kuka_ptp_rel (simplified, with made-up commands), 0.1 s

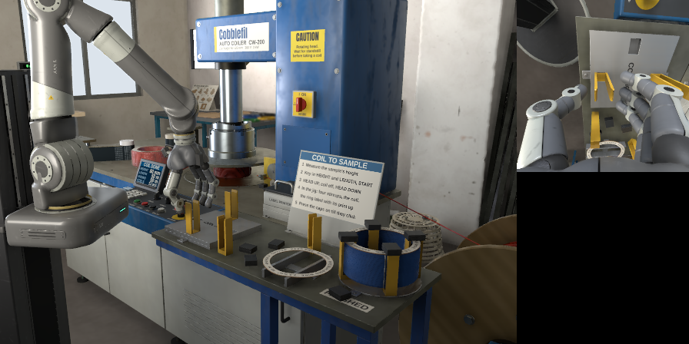R joints 17 -7 45 141 -1 48 -48, 338 175 109, 4 7 -100, 58 81 8, 57, tips 0 -40 176, 30 37 178, 0 40 179, -30 37 178. Torso joints 665. Base. Camera 712 -1057 496, -14 96 -23, 99 14 -1

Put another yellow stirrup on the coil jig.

GRIP(62.4)
